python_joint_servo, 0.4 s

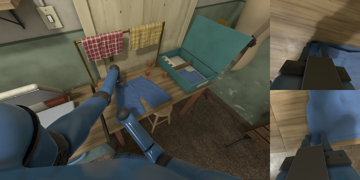R joints -53 13 93 -5 -91 13, 386 166 17, 22 16 -96, 64 -77 2, 38. L joints 7 46 39 -1 -82 33, 684 298 15, 5 3 -100, 65 -76 1, 35. Torso joints 663. Base. Head 12 53. Camera 101 14 782, 60 12 -79, 20 -98 0
right.servo_j([-0.932, 0.223, 1.619, -0.082, -1.580, 0.219])
right.gripper.move(0.038)
left.servo_j([0.129, 0.801, 0.682, -0.019, -1.432, 0.576])
left.gripper.move(0.035)
torso.move(0.663)
base.move(0.000, 0.000, 0.000)
head.move(0.202, 0.918)

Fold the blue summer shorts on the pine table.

right.servo_j([-0.933, 0.225, 1.605, -0.081, -1.571, 0.220])
right.gripper.move(0.028)
left.servo_j([0.127, 0.811, 0.650, -0.028, -1.416, 0.580])
left.gripper.move(0.030)
base.move(0.000, 0.000, 0.001)
